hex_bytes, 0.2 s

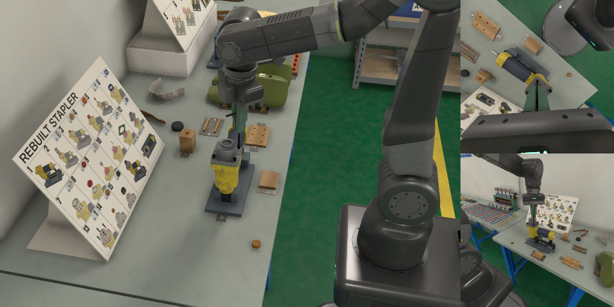R 24 650 917, 0 100 0, 52 0 -85, 3. Base. Camera 1673, 0 62 78, 100 -1 0

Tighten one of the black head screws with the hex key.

8007FF7D97F280951DFFC800800800
